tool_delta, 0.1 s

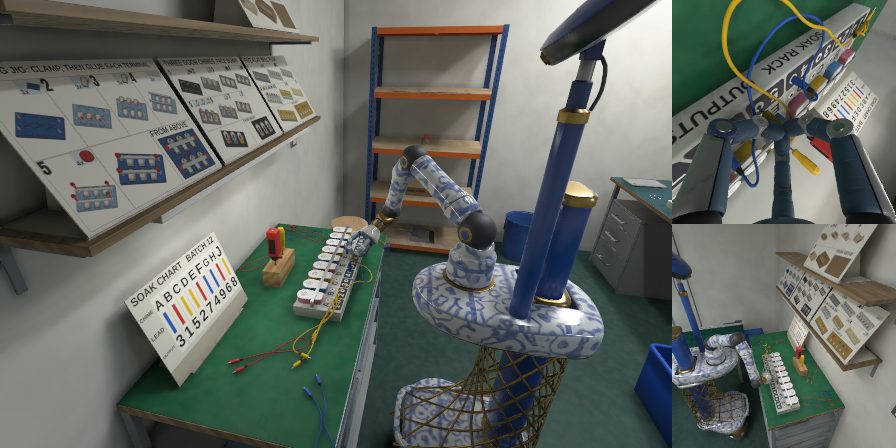R 67 753 1270, -67 56 -48, -49 -82 -28, 0, tips 0 -8 131, 8 2 135, -8 2 135. Base. Camera 837, 0 43 90, 100 0 0

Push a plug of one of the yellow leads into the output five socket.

R500498502500500500499t500503498i486494490m514495490
